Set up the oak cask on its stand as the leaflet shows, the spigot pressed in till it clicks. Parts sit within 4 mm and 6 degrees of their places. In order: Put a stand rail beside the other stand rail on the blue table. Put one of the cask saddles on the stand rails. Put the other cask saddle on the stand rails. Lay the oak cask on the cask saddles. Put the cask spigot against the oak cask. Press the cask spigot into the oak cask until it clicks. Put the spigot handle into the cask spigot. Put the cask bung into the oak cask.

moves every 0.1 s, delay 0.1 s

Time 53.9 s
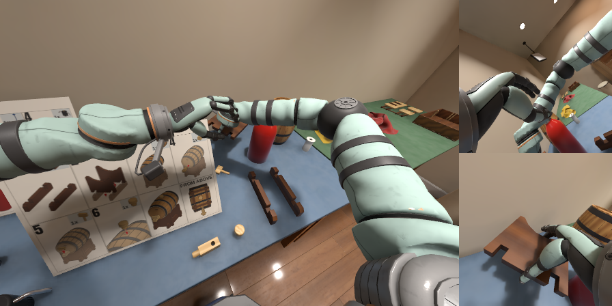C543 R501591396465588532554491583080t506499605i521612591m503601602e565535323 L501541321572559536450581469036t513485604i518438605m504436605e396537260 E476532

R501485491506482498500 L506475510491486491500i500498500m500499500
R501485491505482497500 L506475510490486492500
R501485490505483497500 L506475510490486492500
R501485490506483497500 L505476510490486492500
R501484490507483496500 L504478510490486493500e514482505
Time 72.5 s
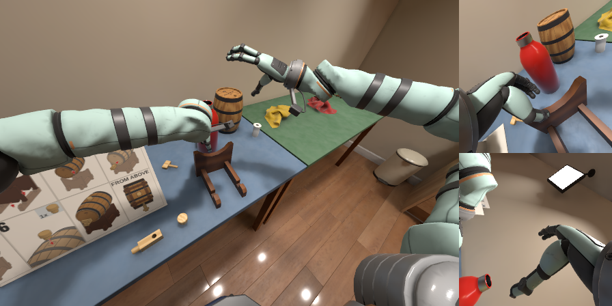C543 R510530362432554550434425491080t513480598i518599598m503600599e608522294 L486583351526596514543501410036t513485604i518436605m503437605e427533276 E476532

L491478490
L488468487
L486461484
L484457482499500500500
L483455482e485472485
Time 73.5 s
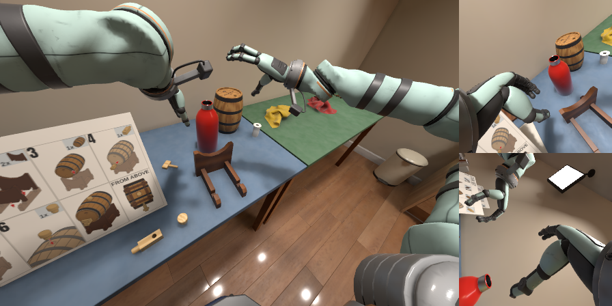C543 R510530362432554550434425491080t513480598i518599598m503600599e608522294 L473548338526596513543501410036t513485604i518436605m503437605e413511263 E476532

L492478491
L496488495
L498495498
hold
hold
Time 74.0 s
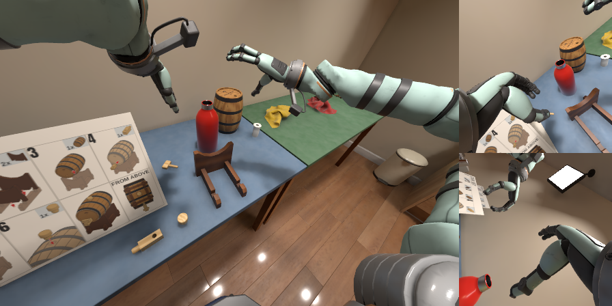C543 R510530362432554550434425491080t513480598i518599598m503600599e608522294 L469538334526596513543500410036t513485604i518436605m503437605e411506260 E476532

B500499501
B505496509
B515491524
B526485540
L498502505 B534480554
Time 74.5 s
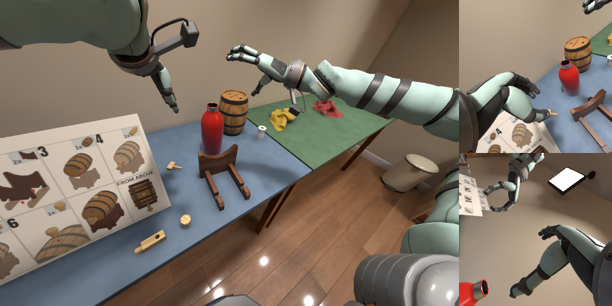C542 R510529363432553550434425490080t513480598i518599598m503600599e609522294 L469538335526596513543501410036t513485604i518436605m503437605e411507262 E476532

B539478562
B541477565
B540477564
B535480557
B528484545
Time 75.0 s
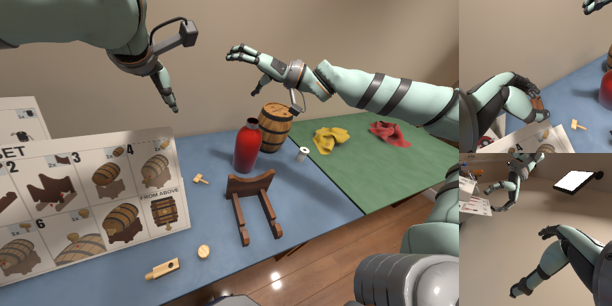C543 R510530362432554550434425491080t513480598i518599598m503600599e609522289 L469538334526596512543500410036t513485604i518436605m503437605e411506258 E476532

B519489530
B508495514
hold
hold
hold
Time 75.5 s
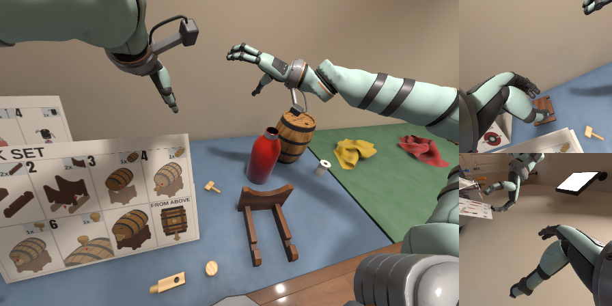C543 R510529361432554550434425491080t513480598i518599598m503600599e609522293 L470538333526596513543500410036t513485604i518436605m503437605e410506259 E476532

hold
hold
hold
hold
hold
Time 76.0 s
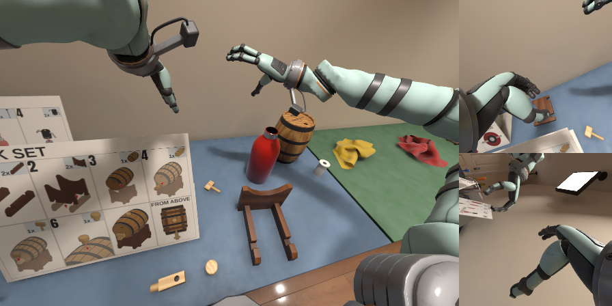C543 R510530362432554550434425491080t513480598i518599598m503600599e608522294 L469539334526596512543500410036t513485604i518436605m503437605e411506259 E476532

R490507497499499498500t500498498i500502498m500502498
R480518499497497496500 L499499499
R470526500495495494500i500502499
R462530498495495493500
R458531497495495492500e467493526
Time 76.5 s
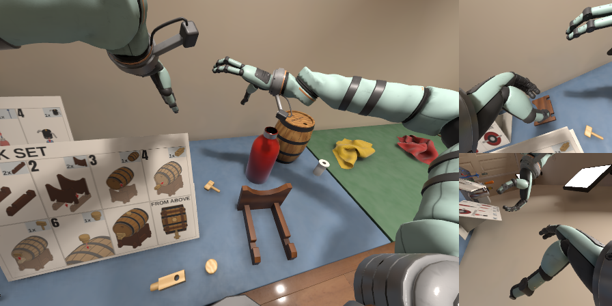C543 R500539362433561543430429491080t513479596i518601597m503602598e603522300 L469538334526596512543500410036t513485604i518436605m503437605e410506260 E476532

R458531497494495491500e460486525
R458529497495496490500t500499500e457487523
R457529497495496489500
R457530497495496488500
R457531498495496487500
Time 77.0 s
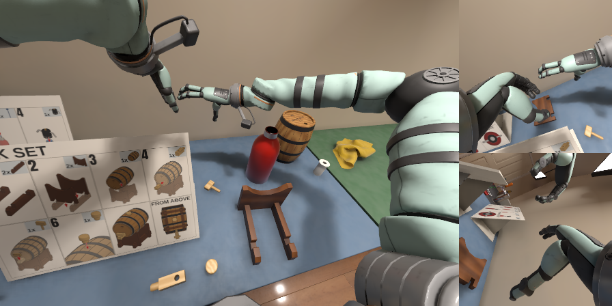C543 R477558361443576530419442491080t513477596i518601597m503602598e582517313 L470538334526596512543500410036t513485604i518436605m503437605e411506259 E476532

R458532497495496486500
R459533497495497486500
R461535497495496485500
R465537497495496483500
R471537498495496482500
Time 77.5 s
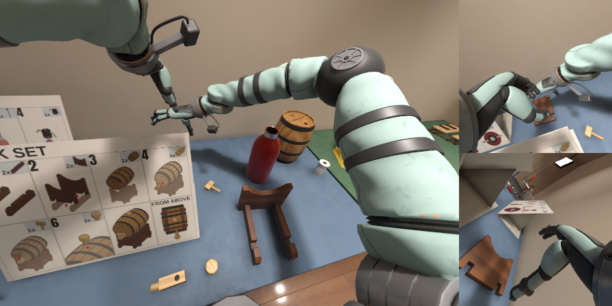C543 R456578360464592517407465488080t513477596i518601597m503602598e549513318 L470538334526596512543500410036t513485604i518436605m503437605e411506259 E476532

R476537498496496483500
R482537498496496484500
R488535499497496484500
R494527499498497487500
R498518498499498492500
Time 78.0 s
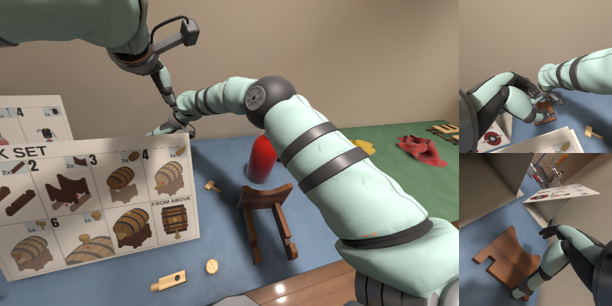C543 R446599360493599508402495482080t513477596i518601597m503602598e519525315 L470538334526596512543500410036t513485604i518436605m503437605e411506259 E476532

R500509498500499496500
hold
hold
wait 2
R502498499
hold
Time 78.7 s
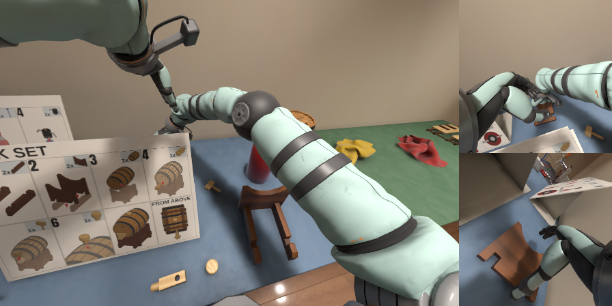C543 R446603360499600507402500481080t513477596i518601597m503602598e514532314 L470538334526596512543500410036t513485604i518436605m503437605e411506259 E476532

R502498498
hold
hold
R501509497t500502502i500497502m500498502
R501520497500501500500t500504502i500498501m500499500
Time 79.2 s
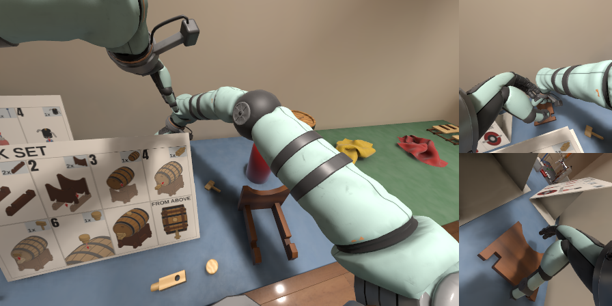C543 R446603360499600507402500481080t513477596i518601597m503602598e515531314 L470538334526596512543500410036t513485604i518436605m503437605e411506259 E476532

R501525497t500514506i499491504m500495502
R501524498t500503501i500499500m500499500
R501518498t500511504i500492503m500495502
R501511498t501521505i500486504m500492502
R501505498t501522505
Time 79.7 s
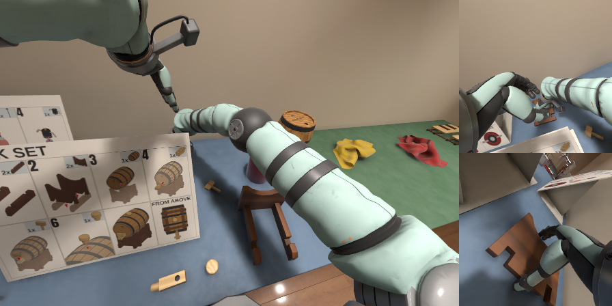C543 R446615360499600507402500482080t513488601i518594600m503597600e514540314 L470538334526596512543500410036t513485604i518436605m503437605e411506259 E476532

Rt501517503
Rt500507501i500494502m500499501
Rt500499500i500498502m500501501
Rt494498500i501507497m500492505
Rt494506502i502507495m500485504
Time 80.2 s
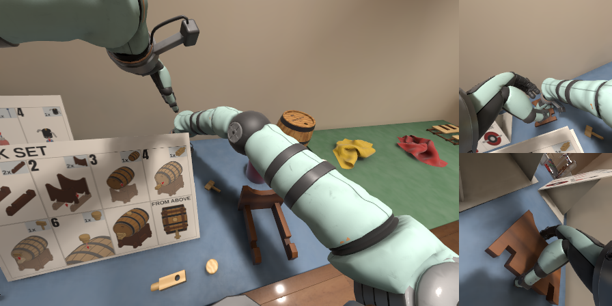C543 R446616360499600507402500482080t512490602i518593601m503594601e513542314 L470538334526596512543500410036t513485604i518436605m503437605e411506259 E476532

Rt497516502i503507495m500484503
Rt500526504i502506495m499486503
Rt502525504i501511493m499486503
Rt501521503i501512492m500484503
Ri500509494m501481502
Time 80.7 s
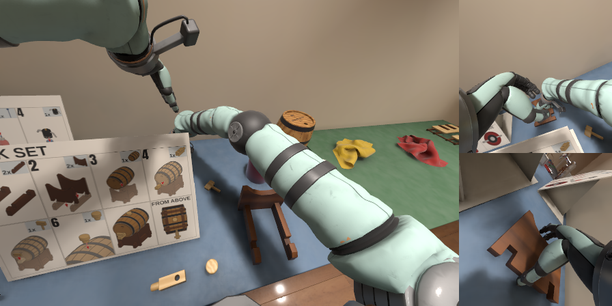C543 R446616360499600507402500482080t509495604i520606593m502595604e513542314 L470538334526596513543500410036t513485604i518436605m503437605e411506259 E476532

Rt500518502m501480502
hold
Rt499518502
hold
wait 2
R501497498
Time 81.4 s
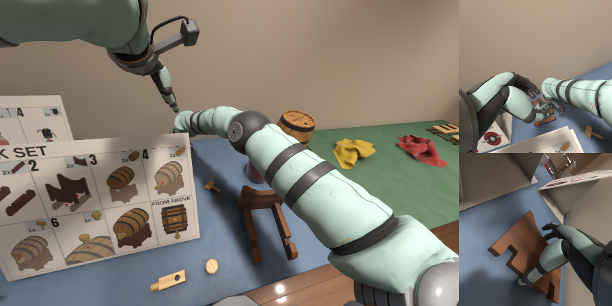C543 R446616360498600507402500482080t509495603i521612588m502595604e513542314 L470538334526596512543500410036t513485604i518436605m503437605e411506259 E476532

R501493498
R501484498
R502476498
R502474497
R501477497
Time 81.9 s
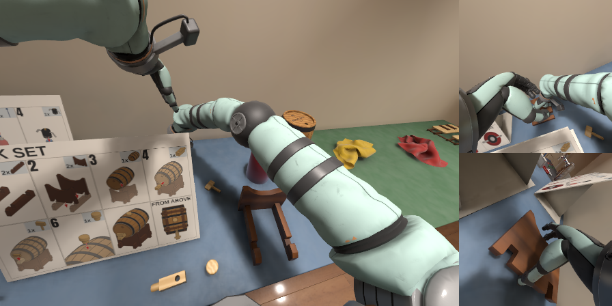C543 R446610360499600507402500482080t509495603i520612588m502595604e514537314 L470538334526596512543500410036t513485604i518436605m503437605e411506259 E476532

R501486498
hold
hold
R501498498
hold
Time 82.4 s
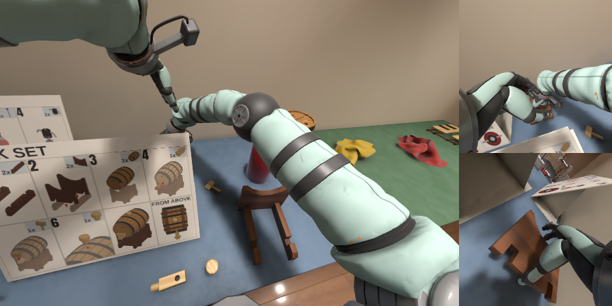C543 R446605360499600507402500482080t509495603i520612588m502595604e515533314 L470538334526596512543500410036t513485604i518436605m503437605e411506259 E476532

hold
hold
R501497497
hold
R501498498
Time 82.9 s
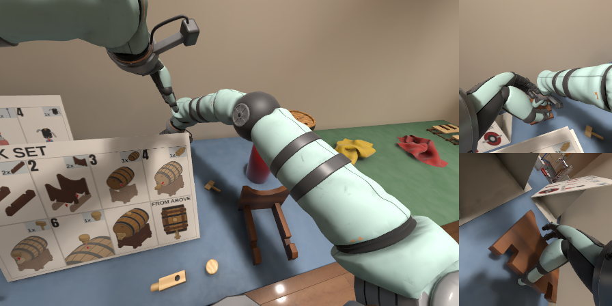C543 R446605359499600507402500482080t509495603i520612588m502595604e515532314 L470538334526596512543500410036t513485604i518436605m503437605e411506259 E476532

hold
hold
R503490499501500504500 L501496501500497497500t500502500i500498500m500498500
R506481500503500509500 L501492505500494494500
R512471501504501512500 L501488508500492492500
R518464502505501515500 L501486511500490491500
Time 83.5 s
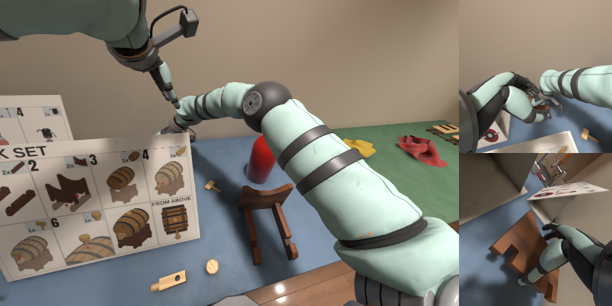C543 R447600360490599510402492482080t509495603i520612588m502595604e519528315 L470536336531594514549497413039t512487604i518435605m503435605e412506259 E476532

R522458503506500516500 L502485513500488490500
R526456503506500517500 L502484514499488490500
R529456500505500517500 L501485513499488491500
R530455498505501516500 L501486511498487491500
R529456494505501516500 L501486509497487491500
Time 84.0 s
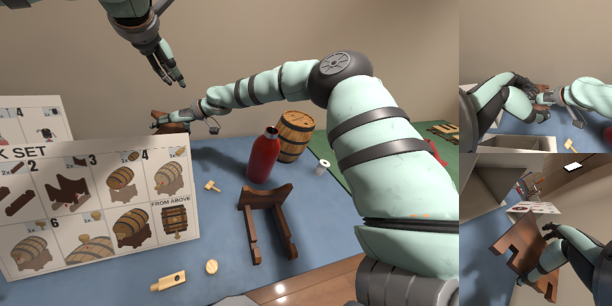C543 R459578362461590521408465481080t509495603i520612588m502594604e546515319 L471529344544588520565485426040t512487604i518435605m503435605e418504261 E476532

R529457490505501517500 L501488506497487492500
R529459487505501517500 L501489503496487492500
R527461484505501517500 L501490502496487492500
R525463481505501517500e544515489 L500492500495487492500
R524464481505501517500e541517487 L500492499494487492500
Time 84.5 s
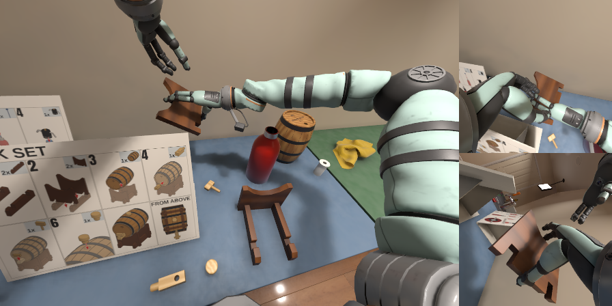C543 R474555356436570531423440478080t509495603i520612588m502594604e578517315 L472523347552582525578468446040t512487604i518435605m503435605e426501263 E476532

R521466482505501516500e536522488 L500491499493488492500
R519469485504501514500 L501492500493490493500
R515475490503501512500 L500493501495492494500
R509482493502500509500 L499495501496494496500
R503490496 L499497499498497498500
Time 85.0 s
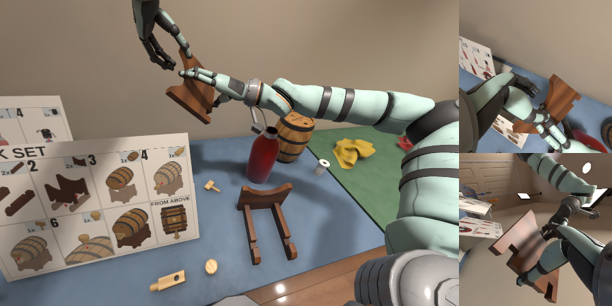C543 R484538349422549538440424474080t509495603i520612588m502594604e596526307 L472519349557577526581452466040t512487604i518435605m503435605e435501265 E476532

hold
R499498498500500501500
hold
hold
hold
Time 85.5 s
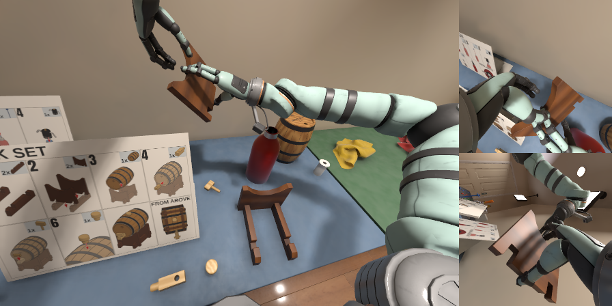C543 R485537348420547538442423474080t509495603i520612588m502594604e598527307 L472519349558577526581450468040t512487604i518435605m503435605e437501265 E476532

hold
R498499498
L498499497
R498498498
hold
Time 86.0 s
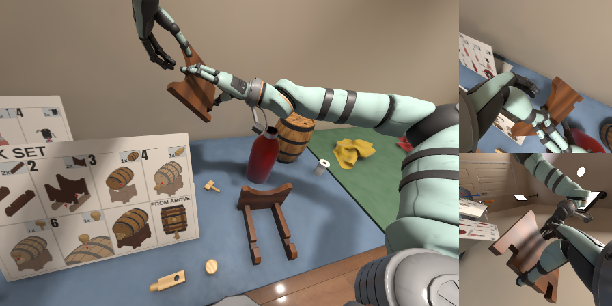C543 R484537348420547538442423474080t509495603i520612588m502594604e598527307 L472519349558577526581451468040t512487604i518435605m503435605e436501265 E476532

hold
hold
L501502497499497498500t500495500i500505500m500505500
L504507497499494497500i500503500m500501500
L509513500500495497500t500498500i500502500m500501500
L513517503t500498500i500502500m501500500
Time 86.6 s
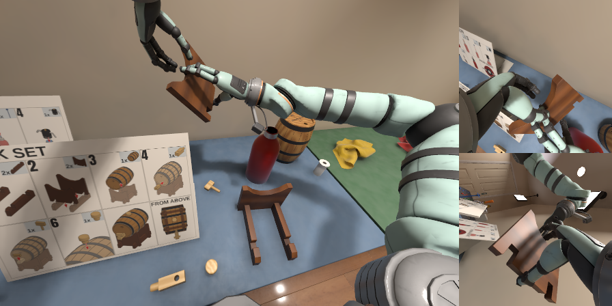C543 R484537348420547538442423474080t509495603i520612588m502594604e597527307 L473521349558576528581448472034t513484604i518438605m503437605e436501265 E476532

L513516504t501493499i500506499m501503500
L510511503t500499500i500501500m501500500
L505505501500500500500t500494499i500504499m500502500
Lt500502500i500498500
L499499497
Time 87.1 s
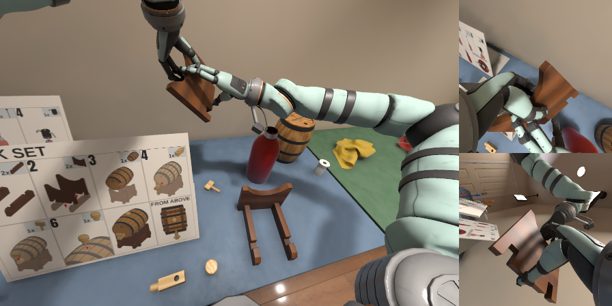C543 R484537348420547538442423474080t509495603i520612588m502594604e597527307 L479528351559575529581447474028t513480604i518441605m504438605e439504268 E476532

Lt500503501
hold
Lt500499500i500501500m500502500
Lt500495500i500504500m500504500
Lm500504500
Lt500496500i500504500m500504500
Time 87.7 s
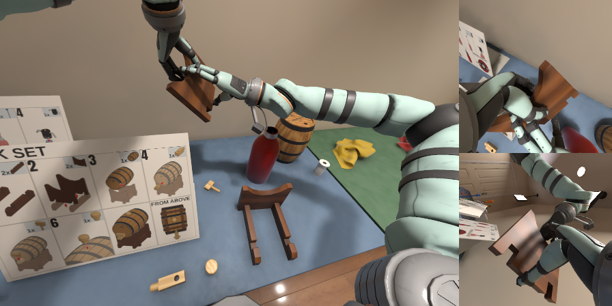C543 R484537348420547538442423474080t509495603i520612588m502594604e597527307 L479529351559575529581447474027t513480604i518441605m504441605e439504268 E476532

Lt500496500i500504500m500504500
Lt500496500i500504500m500504500
Li500504500m500504500
Lt500496500i500504500m500504500
Lt500496500i500504500m500504500
Lt500498500i500501500m500501500
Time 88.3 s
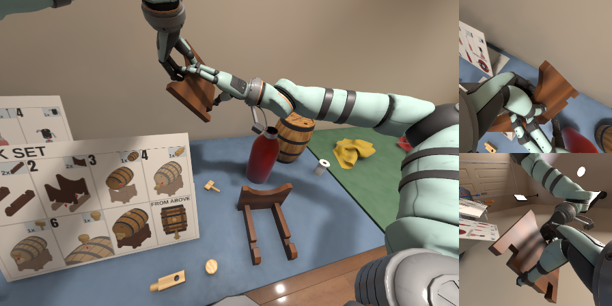C543 R484537348420547538442423474080t509495603i520612588m502594604e597527307 L479528351559575529581447474014t513474605i518447605m504447605e439504268 E476532

Lt500492497i500504498m500502498
Lt501485495i499508497m500504498
Lt501484494i499509497m500505498
Li499510497m500506498
Li500510497
